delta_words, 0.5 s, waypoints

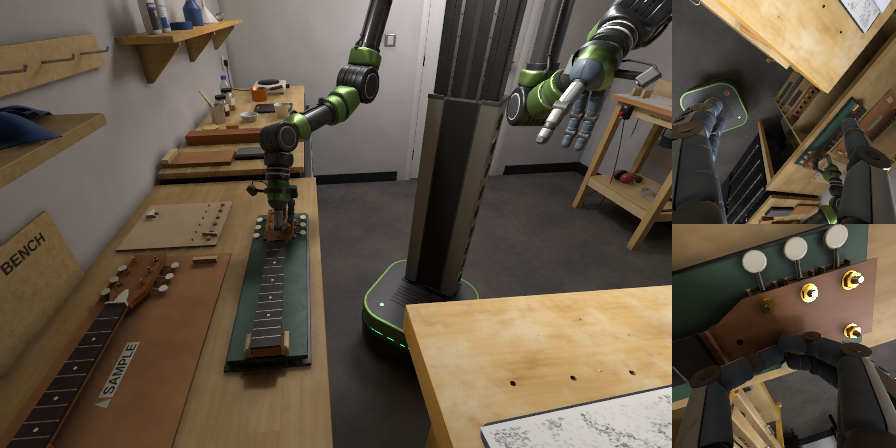R -147 504 746, 2 99 14, 10 -15 98, 0, tips 0 -9 129, 12 4 128, -12 9 130. L 397 208 573, -24 96 -17, -78 -29 -56, 126, tips 0 75 145, 12 -74 147, -12 -74 147. Base. Camera 557, -1 56 83, 100 2 0

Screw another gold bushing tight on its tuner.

R right 1 near 1 ccw 21 open 8t500494499i500506500m500506500 L right 0 B500500500
